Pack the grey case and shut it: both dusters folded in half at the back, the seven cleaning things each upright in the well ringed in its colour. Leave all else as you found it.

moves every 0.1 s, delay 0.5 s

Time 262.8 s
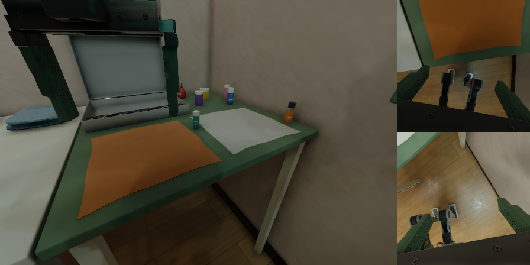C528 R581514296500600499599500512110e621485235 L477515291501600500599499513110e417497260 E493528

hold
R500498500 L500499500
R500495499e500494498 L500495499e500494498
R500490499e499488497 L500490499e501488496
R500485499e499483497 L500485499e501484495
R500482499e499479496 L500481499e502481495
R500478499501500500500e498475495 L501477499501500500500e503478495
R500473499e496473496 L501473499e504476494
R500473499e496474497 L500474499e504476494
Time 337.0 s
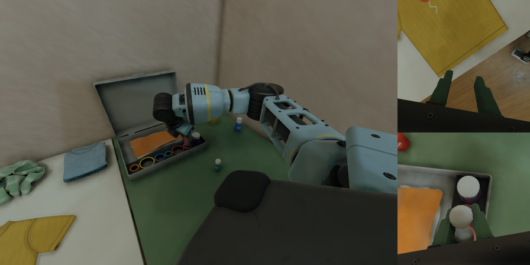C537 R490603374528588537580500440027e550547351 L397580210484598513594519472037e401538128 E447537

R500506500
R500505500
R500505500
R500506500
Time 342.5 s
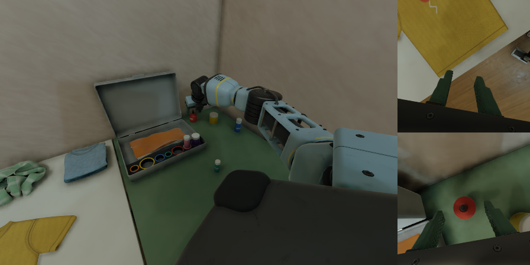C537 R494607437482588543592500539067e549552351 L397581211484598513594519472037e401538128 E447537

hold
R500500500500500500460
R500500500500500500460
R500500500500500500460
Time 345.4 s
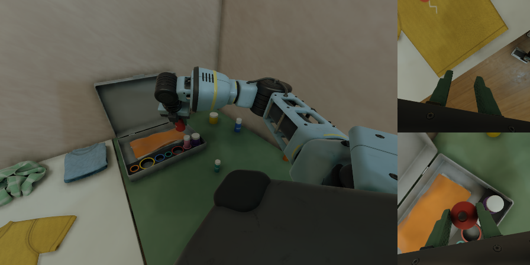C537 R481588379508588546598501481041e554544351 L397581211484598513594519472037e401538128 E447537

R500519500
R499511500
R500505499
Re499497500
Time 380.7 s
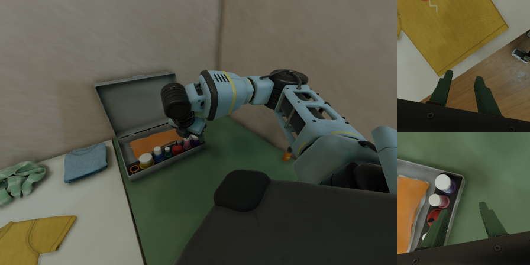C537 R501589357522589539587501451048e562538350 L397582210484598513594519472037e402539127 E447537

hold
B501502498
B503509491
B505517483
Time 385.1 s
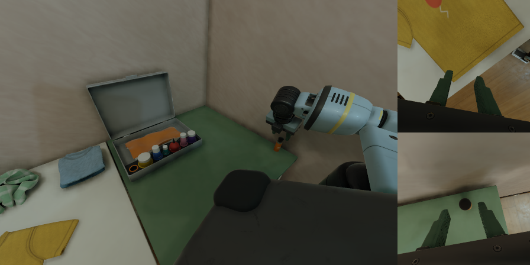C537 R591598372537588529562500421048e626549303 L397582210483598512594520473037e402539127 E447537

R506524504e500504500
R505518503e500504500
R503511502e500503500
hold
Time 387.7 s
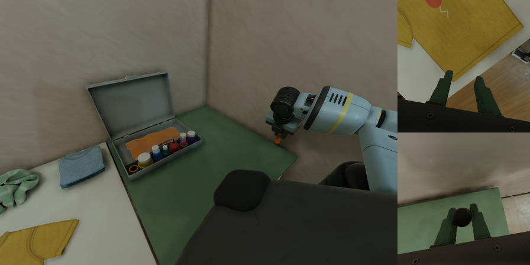C537 R590598373536588530563500422023e626549303 L396582210483598512594520473037e401539127 E447537

R448497490499497500500
R448497490499497501500
R448497490500496501500
R448497489500496500500
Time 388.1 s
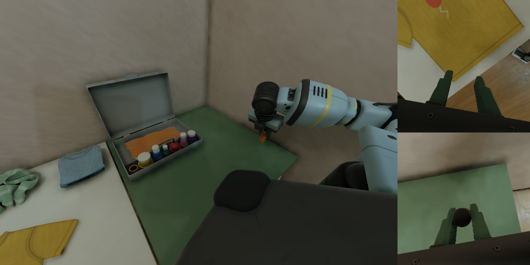C537 R569593369535588532566501425023e619547315 L397582210483598512594520473037e402539127 E447537

R449497489500497500500
R448497490500497500500e452495526 Le499500500
R448496490500496500500e450493523
R448496490500496500500
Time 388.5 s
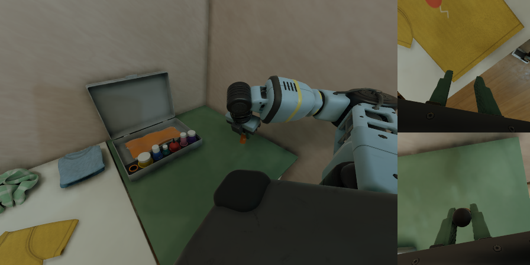C537 R546592364533588533570500428023e605544331 L397581210483598512594520473037e402539127 E447537

R449497489500497500500
R448497489500497501500e449492511
R448497489500496501500e448483506 Le500497499
R449496489500496501500e449476501 Le500496499
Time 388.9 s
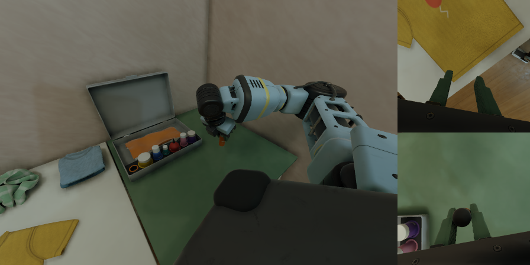C537 R523591360532588534573500432023e585545344 L396582210483598512594520473037e401540127 E447537

R448496489500496500500e447471496
R449497490500497500500e449472492
R449496490500497501500e450480489
R449496490500496501500
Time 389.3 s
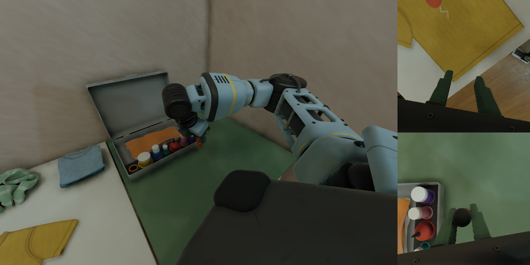C537 R501589355530588536577500436023e562540350 L397581210483598512594520473037e402539127 E447537

R449497490500496500500
R448497489500496500500
R448498488500497501500
R451501489500497501500e458502478
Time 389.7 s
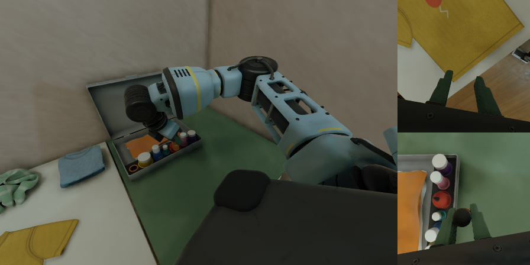C537 R478588351529588537580500439023e539530349 L397582210483598512594520473037e402539127 E447537

R456506491500496500500e460505477
R468515494e473509483
R481524497
R493528499
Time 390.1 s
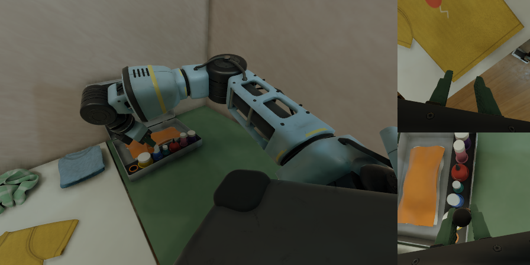C537 R456587347527588538583499444023e518528343 L397582210483598512594520473037e402539127 E447537

R499526500
R500521501
R500516501500499501500
R500508500
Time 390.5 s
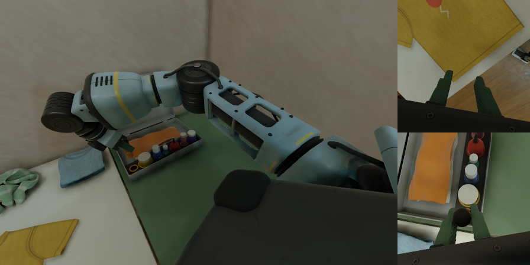C537 R439591343525588539585500447023e501530334 L397582210483598512594520473037e402539127 E447537

R501503500500500500500
hold
hold
hold
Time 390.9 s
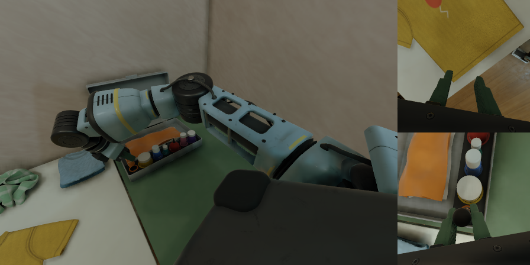C537 R438602343525588540585500447023e499536333 L397582210483598512594520473037e402539127 E447537

R500502500
R500504500
R500506500
R500506500
R500506500
R500505500
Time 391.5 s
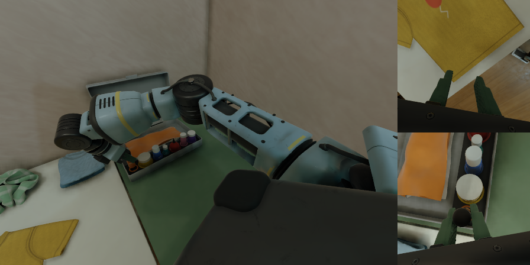C537 R438603343524588540585500447023e499537333 L397582210483598512594520473037e402539127 E447537

R500505500
R500506500
R500506500
R500506500
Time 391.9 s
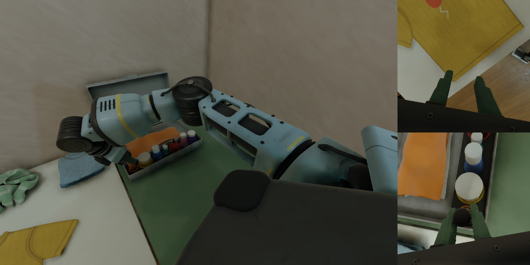C537 R438605343524588540585500447023e499539333 L397582210483598512594520473037e402539127 E447537

R500505501e499499499
R500505500
R500505500
R500506500
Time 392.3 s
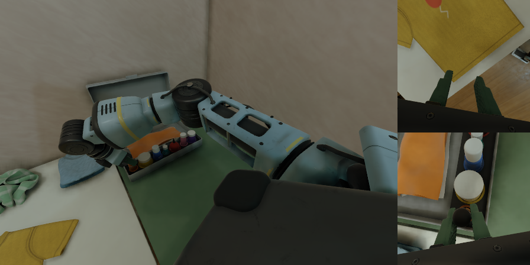C537 R438608343524588540585500447023e498540333 L397582210483598512594520473037e402539127 E447537

R500506500
R500506500
R500504500
R500500500
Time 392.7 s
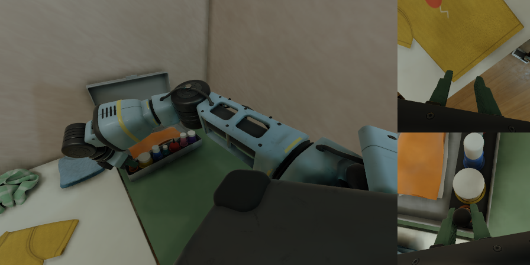C537 R438610343524588540585500447023e498541332 L396582210483598512594520473037e402539127 E447537

hold
hold
hold
hold
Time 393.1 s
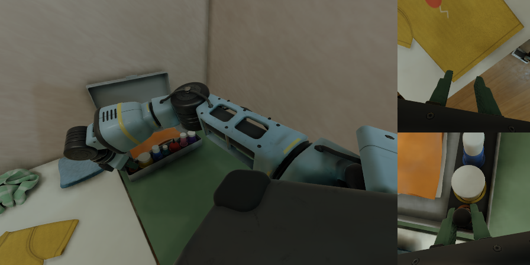C537 R438612343525588540585500447023e497542332 L397582210483598512594520473037e402539127 E447537

hold
R500500500500500500510
hold
hold
hold
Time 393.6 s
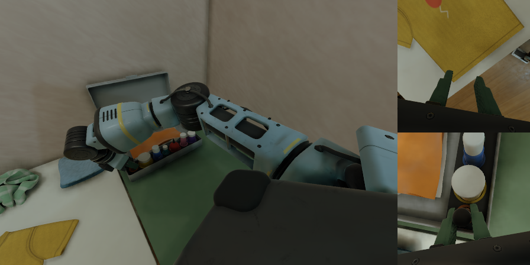C537 R438612343524588540585500447023e498542332 L397582210483598512594520473037e402539127 E447537

R500497500
R500491500
R501481500
R501470500
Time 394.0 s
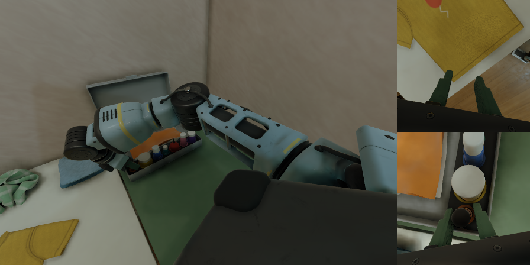C537 R438612343524588540585500447033e498542332 L397582210483598512594520473037e402539127 E447537

R500463502500498499500
R499461503499494498500e504477500
R499466506499489496503
R499478510498483495500
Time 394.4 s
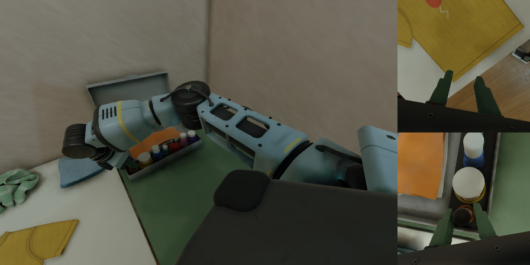C537 R438610343524588540585500447033e498541333 L397582210483598512594520473037e402539127 E447537

R499487514497478493500
R499487517497473492500
R498486518497470491504
R498486518498468490500e510491505
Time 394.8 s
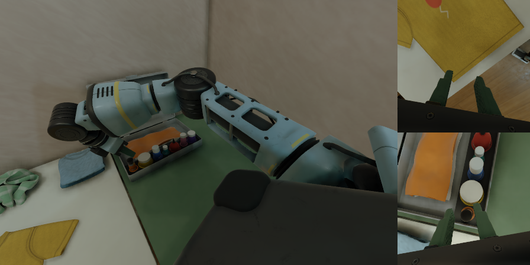C537 R438594344523588541588498453035e500534333 L396582210483598512594520473037e402539127 E447537

R497485519498468489503e510488503
R497485519499468489500
R498486519500468489500
R498485519500468488500
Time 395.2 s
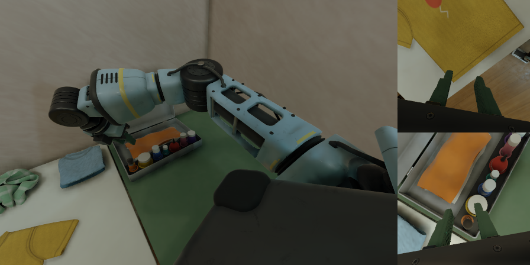C537 R438587350517588544598487487040e503529335 L397582210483598512594520473037e402539127 E447537

R498485519501468488505
R497485518502468488500
R498485518502468487500e511490502
R498485519503469487500
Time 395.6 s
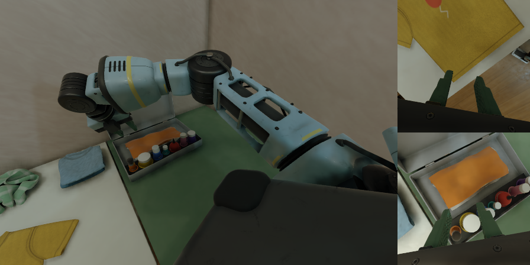C537 R436581359508587548590472534043e507525337 L397582210483598512594520473037e402539127 E447537

R497484519504469488504
R497485519505469487500
R498485519506469487503
R498485518506469486500
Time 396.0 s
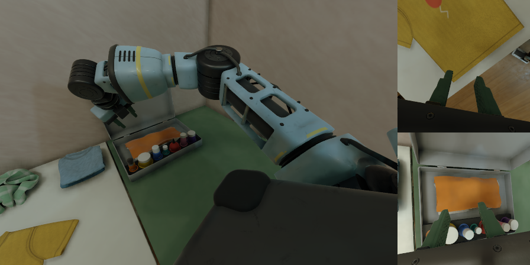C537 R435574367499586551557458570048e512523339 L397582210483598512594520473037e402539127 E447537

R498485518507469486500e508492501
R497484518508470486500
R498484518508470486505
R498485519509470486500
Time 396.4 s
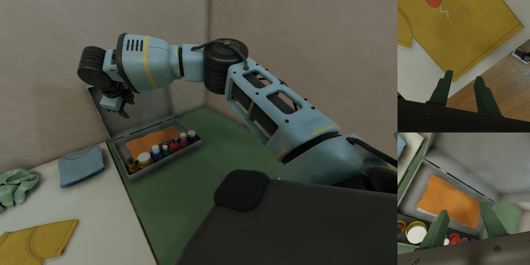C537 R434568375491583554511447584055e516520340 L397582210483598512594520473037e402539127 E447537

R498485519510471486500
R498485519511471486500
R497484518511471485505
R497484518512472485500e503495499
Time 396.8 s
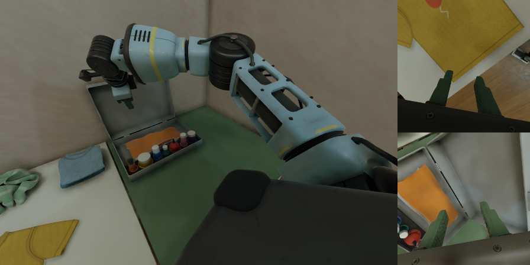C537 R433561383482580556463441572060e519517340 L396582210483598512594520473037e402539127 E447537

R497485518513472485500
R498485518514472485500
R499485518514473485504
R498485518515474485500
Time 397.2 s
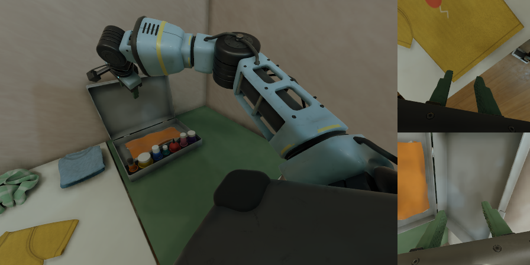C537 R432555391473577558425445538065e522517341 L397582210483598512594520473037e402539127 E447537

R498485517515475486500
R498487516514476487500
R499489514512480488504
R498491511510484491500
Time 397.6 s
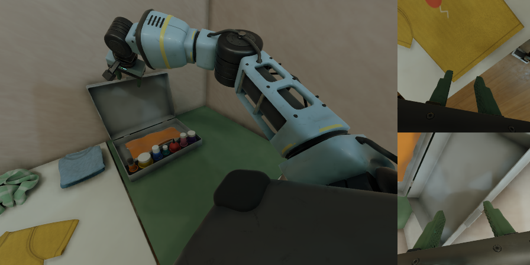C537 R431548399465572559408462492069e523516341 L396582210483598512594520473037e402539127 E447537

R498492508508488493500
R500495506505492495500
R499497502503496498500
R500499501
